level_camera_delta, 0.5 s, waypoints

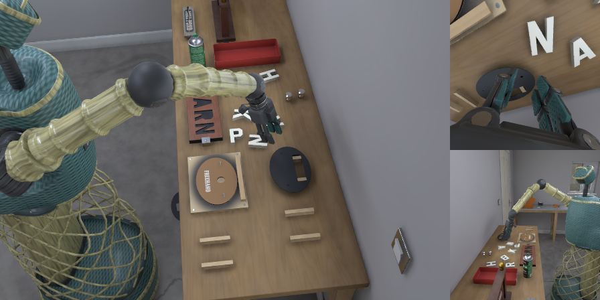R 110 1358 1207, 30 95 -8, 56 -10 82, 40. Camera 1470, -3 77 64, 100 4 0

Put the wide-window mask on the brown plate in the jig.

R576509457516566521500
